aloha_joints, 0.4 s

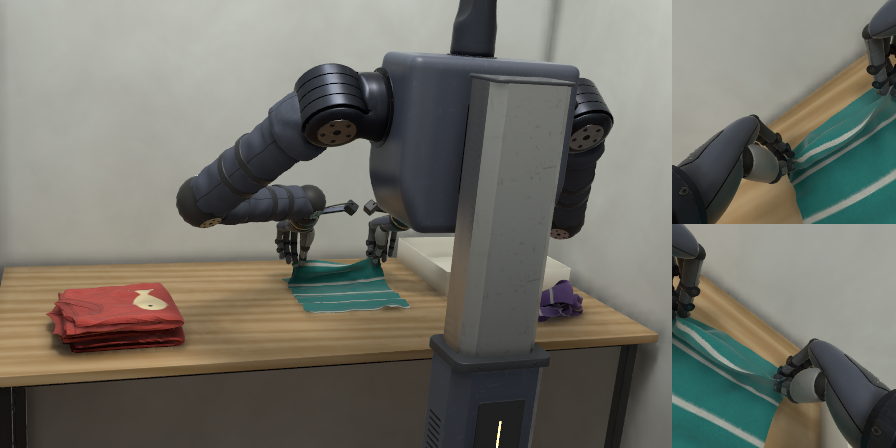R joints 38 28 -62 94 7 -60 62, 589 -86 63, 18 7 -98, 98 6 18, 0, tips 16 40 125, 22 53 126, 3 51 125, -13 47 122, -27 49 109. L joints 44 32 -72 95 8 -59 71, 588 99 65, 19 -6 -98, -98 5 -19, 0, tips 15 -37 125, 22 -51 126, 4 -51 126, -12 -47 122, -28 -49 109. Torso joints 760. Base. Camera -1134 630 610, 91 -32 -24, -32 -95 7
[0.773, 0.564, -1.259, 1.660, 0.144, -1.030, 1.238, 0.00, 0.015, -0.037, 0.125, 0.022, -0.051, 0.126, 0.004, -0.051, 0.126, -0.012, -0.047, 0.122, -0.028, -0.049, 0.109, 0.657, 0.485, -1.088, 1.637, 0.116, -1.051, 1.087, 0.00, 0.016, 0.040, 0.125, 0.022, 0.053, 0.126, 0.003, 0.051, 0.125, -0.013, 0.047, 0.122, -0.027, 0.049, 0.109, 0.760, 0.000, 0.000, 0.000]

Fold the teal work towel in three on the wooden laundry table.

[0.679, 0.634, -1.267, 1.846, -0.079, -1.102, 1.367, 0.00, 0.016, -0.054, 0.119, 0.021, -0.042, 0.122, 0.005, -0.045, 0.123, -0.012, -0.047, 0.122, -0.028, -0.049, 0.109, 0.554, 0.544, -1.085, 1.811, -0.075, -1.065, 1.174, 0.00, 0.016, 0.057, 0.119, 0.020, 0.043, 0.123, 0.004, 0.047, 0.123, -0.013, 0.046, 0.122, -0.028, 0.049, 0.109, 0.760, 0.000, 0.000, 0.000]
